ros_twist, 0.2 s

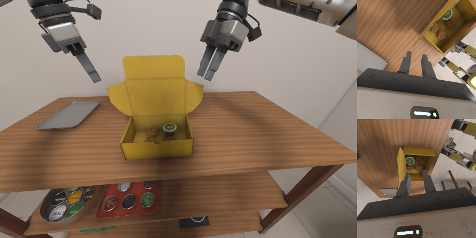R 491 -114 237, -6 35 -93, -95 -31 -5, 30. L 518 205 230, 13 -19 -97, -88 -48 -2, 26. Base. Head -5 33. Camera 129 -7 326, 83 -7 -55, -8 -100 0

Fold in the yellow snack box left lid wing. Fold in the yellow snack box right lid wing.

right_twist: {linear: {x: 0.081, y: -0.071, z: 0.007}, angular: {x: 0.09, y: 0.12, z: -0.45}}
right_gripper: {position: 0.026}
left_twist: {linear: {x: 0.035, y: -0.028, z: 0.014}, angular: {x: 0.05, y: 0.04, z: -0.67}}
left_gripper: {position: 0.026}
cmd_vel: {linear: {x: 0.000, y: 0.000}, angular: {z: 0.00}}
head: {pan: 0.00, tilt: 0.00}
